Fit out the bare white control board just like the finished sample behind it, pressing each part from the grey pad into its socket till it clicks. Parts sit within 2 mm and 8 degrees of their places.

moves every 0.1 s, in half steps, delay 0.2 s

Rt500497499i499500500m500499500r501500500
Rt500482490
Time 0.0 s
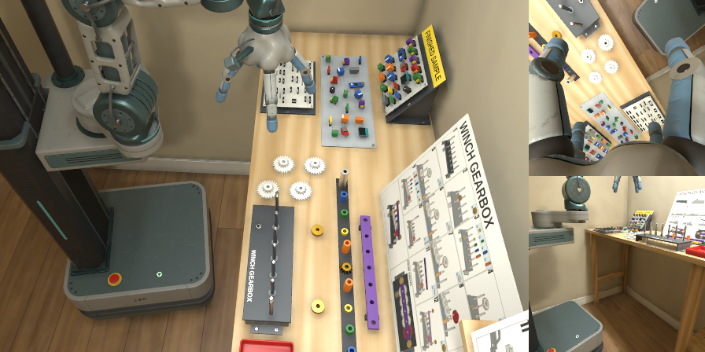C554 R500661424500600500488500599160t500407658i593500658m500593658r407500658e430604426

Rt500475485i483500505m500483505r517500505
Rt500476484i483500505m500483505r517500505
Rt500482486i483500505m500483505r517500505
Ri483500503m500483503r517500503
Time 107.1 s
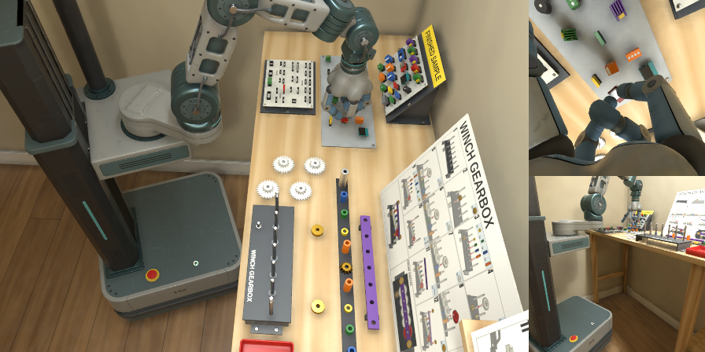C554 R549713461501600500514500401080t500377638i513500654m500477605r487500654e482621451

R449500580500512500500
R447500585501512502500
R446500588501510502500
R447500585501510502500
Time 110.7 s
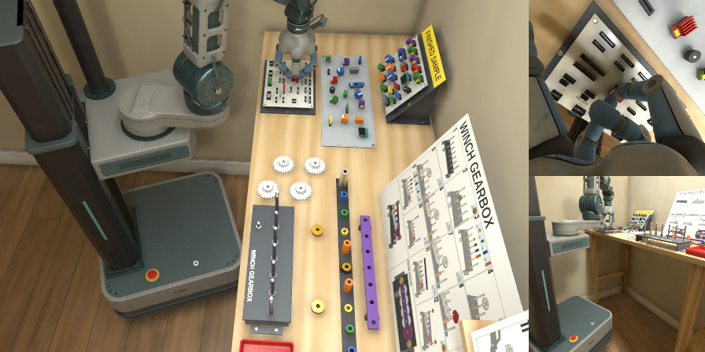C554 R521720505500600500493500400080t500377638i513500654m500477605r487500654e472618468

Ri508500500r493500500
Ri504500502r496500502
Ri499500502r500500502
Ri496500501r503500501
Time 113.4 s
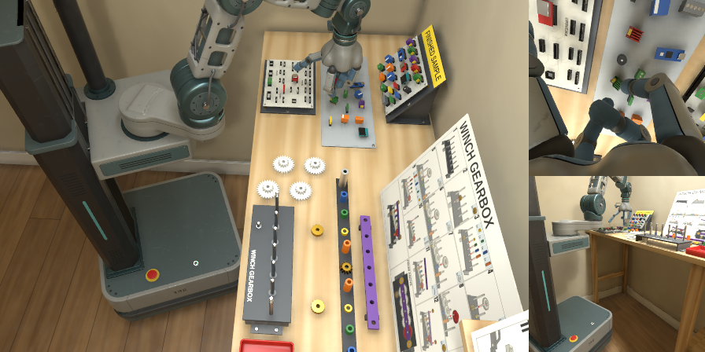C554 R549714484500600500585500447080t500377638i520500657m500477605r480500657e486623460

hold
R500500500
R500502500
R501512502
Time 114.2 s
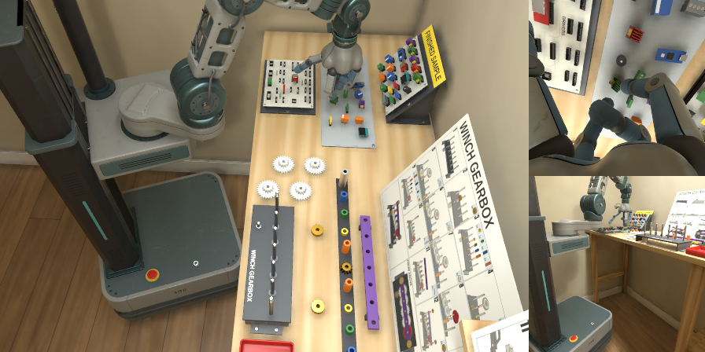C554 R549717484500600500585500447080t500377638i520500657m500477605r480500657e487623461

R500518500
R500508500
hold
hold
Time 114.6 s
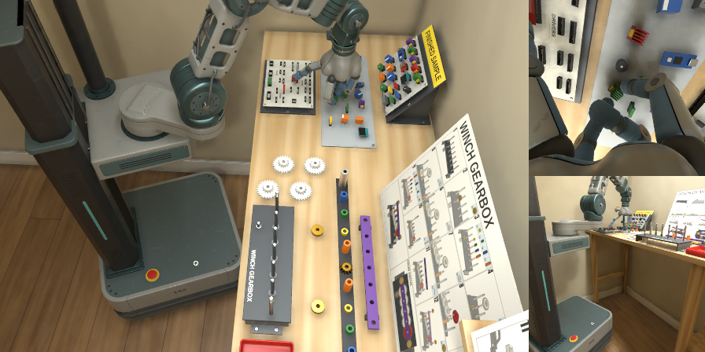C554 R549722484500600500585500447080t500377638i520500657m500477605r480500657e489624461

hold
Ri488500495r513500495
Ri485500493r515500493
Ri485500492r515500492
Ri486500492r514500492
Ri486500492r514500492
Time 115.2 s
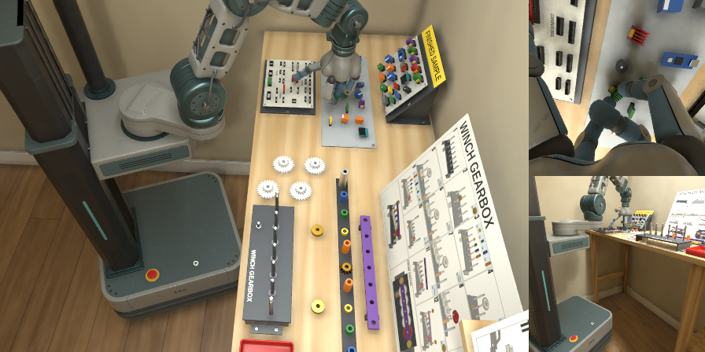C554 R549722484500600500585500447080t500377638i515500655m500477605r486500655e489624461

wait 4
R500488500
R500476500500498500500
R500464500
R497458499500494500500
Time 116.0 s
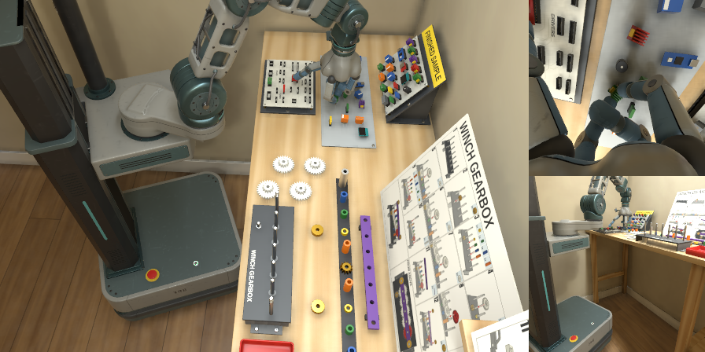C554 R549721484500600500585500447080t500377638i514500655m500477605r487500654e488624461

R494462500500480500500
R489472500500468500500
R489484500500464500500
R487494499500462500500
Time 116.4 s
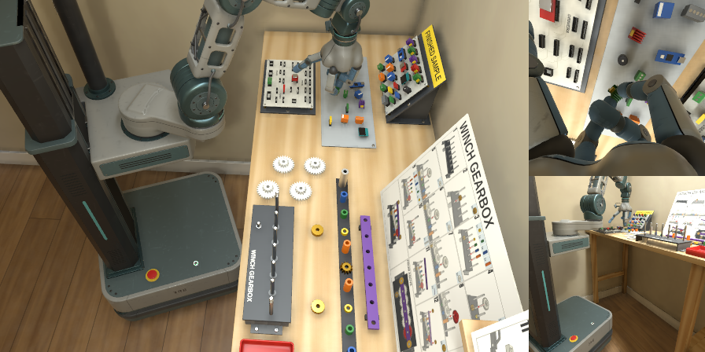C554 R548713484500600500590500456080t500377638i514500655m500477605r487500654e484622460

R487498501500462500500
R487500501500462500500
R489500500498462501500
R488500498499462503500
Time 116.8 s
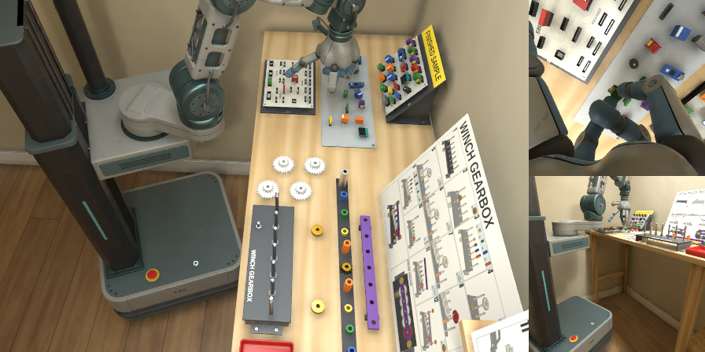C554 R545711484500600500599500483080t500377638i514500655m500477605r487500654e482621458

R487500499501464502500
R487500501500464500500
R487500501500462500500
R487500501500462500500
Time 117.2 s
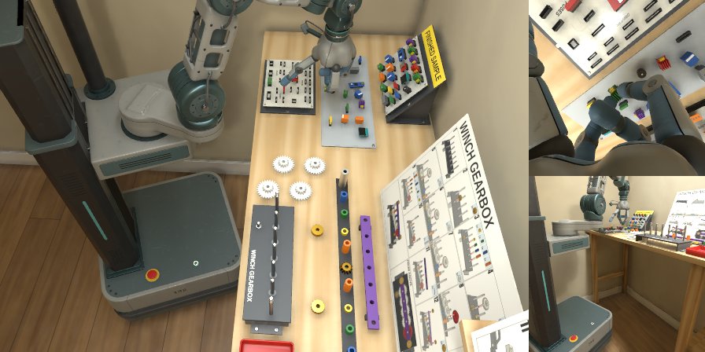C554 R543711484500600500599500512080t500377638i514500655m500477605r487500654e480621457

R488500498500462500500
R488500498500462500500
R487500501500462500500
R487500501500464500500
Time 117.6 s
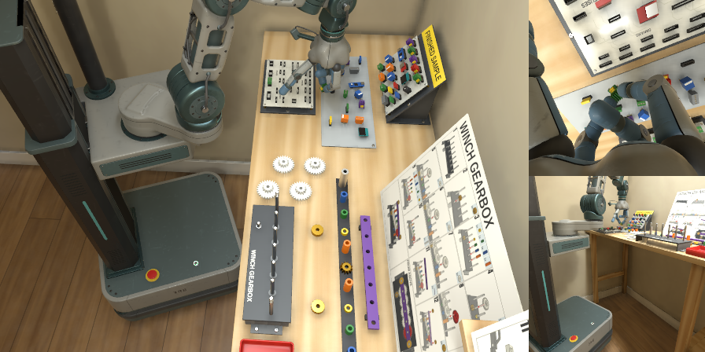C554 R540711484500600500592500540080t500377638i514500655m500477605r487500654e478620456

R487498501500464500500
R488500498500462500500
R488500498500462500500
R487500501500462500500
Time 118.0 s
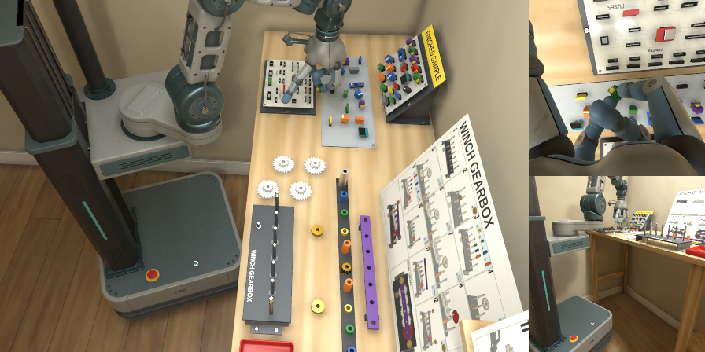C554 R537711484500600500577500564080t500377638i514500655m500477605r487500654e476620455

R487500501500462500500
R487500499500462500500
R487500499501462502500
R487500501499464503500
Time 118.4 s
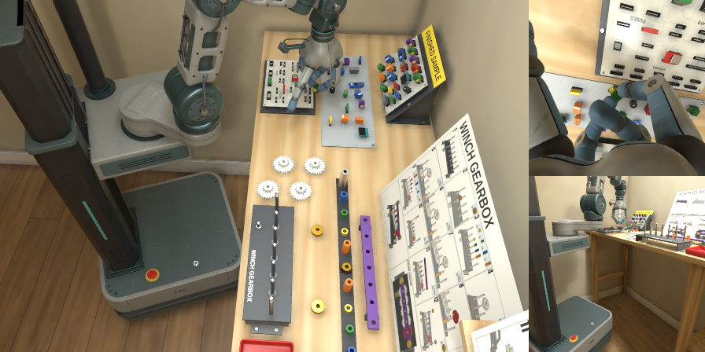C554 R535711484500600500555500584080t500377638i514500655m500477605r487500654e474619453

R489500500498464501500
R487500501500462500500
R487502499500462500500
R488506498500464500500
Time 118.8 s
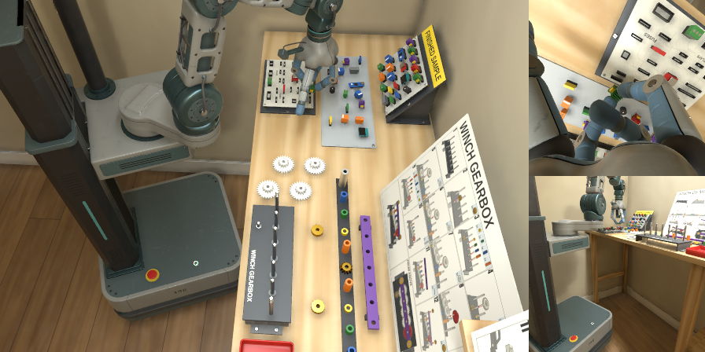C554 R532711484500600500529500596080t500377638i514500655m500477605r487500654e473619452

R494514500500476500500
R498522501500490500500
R498524501
R498520501
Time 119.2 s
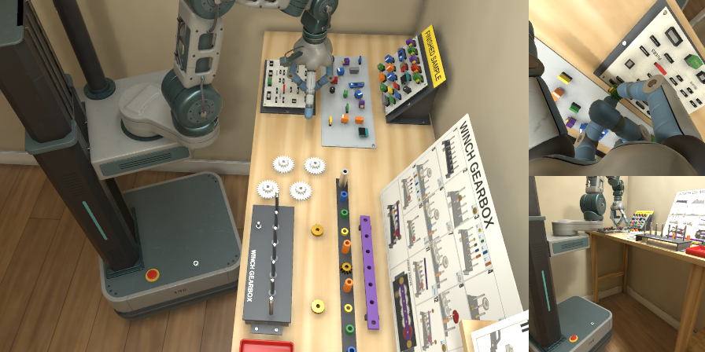C554 R530713484500600500507500600080t500377638i514500655m500477605r487500654e473619452

R500510500
hold
hold
R500500500
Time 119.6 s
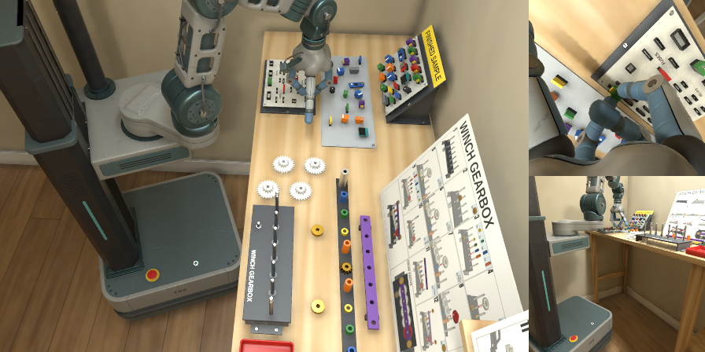C554 R530717484500600500507500600080t500377638i514500655m500477605r487500654e474619453

R498502501
hold
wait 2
R500504500
R500508500
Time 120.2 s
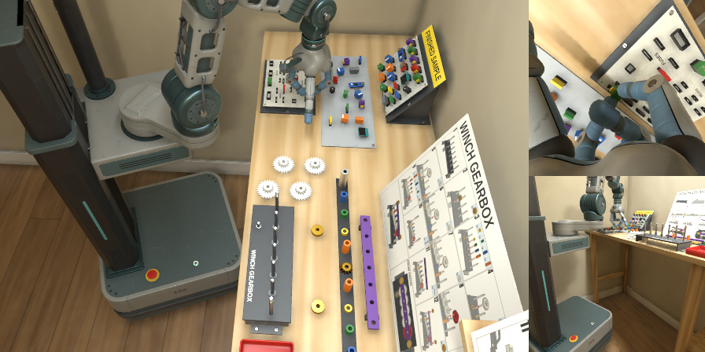C554 R530717484500600500507500600080t500377638i514500655m500477605r487500654e473619453

R500510500
R499512498
R500512500
R500514500e507506495
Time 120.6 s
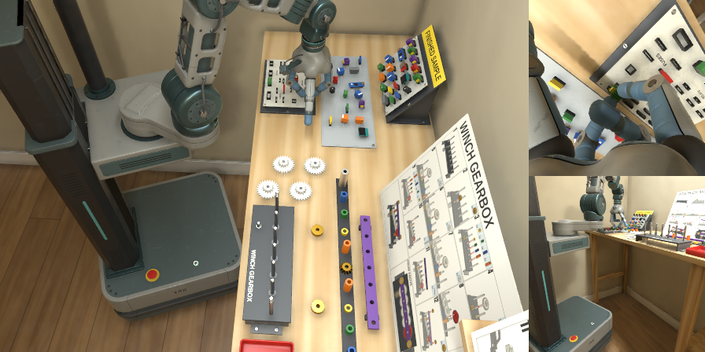C554 R530719484500600500507500600080t500377638i514500655m500477605r487500654e474620453

R500518500
R499522498
R499522498500500500500
R499508498
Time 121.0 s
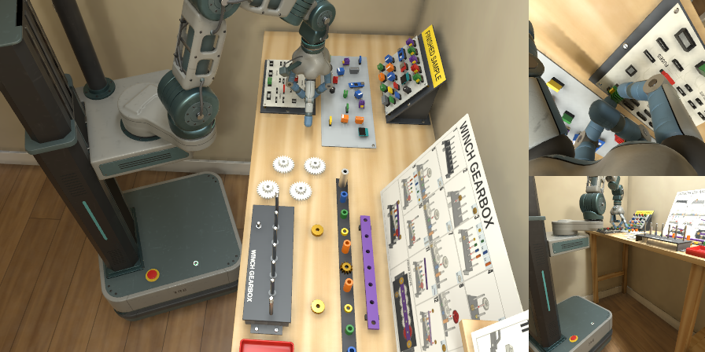C554 R530721484500600500507500600080t500377638i514500654m500477605r487500654e475620453

R499498498
R499490498
R499490498
hold
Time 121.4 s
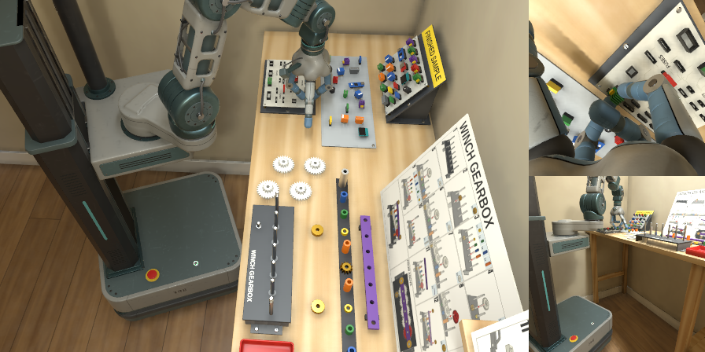C554 R530721484500600500507500600080t500377638i514500655m500477605r486500654e475620452

hold
Ri507500499r493500499
hold
R500494500
Ri506500501r494500501
Ri501500502r498500502
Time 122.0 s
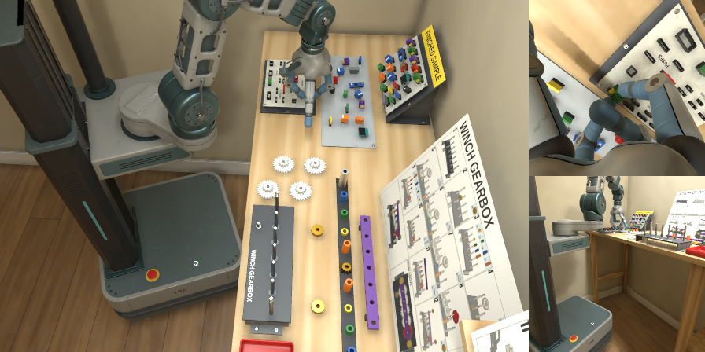C554 R530720484500600500507500600080t500377638i519500654m500477605r481500654e474620452

Ri499500502r501500502
Ri497500502r503500502
Ri499500502r502500502
hold
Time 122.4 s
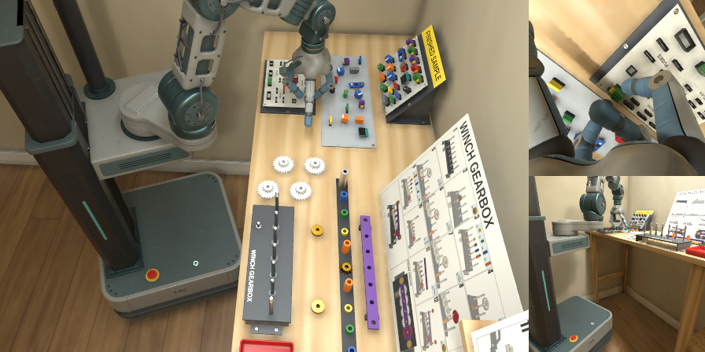C554 R530720484500600500507500600080t500377638i521500656m500477605r479500656e474620452

Ri500500501
hold
hold
R500488500
R500476500
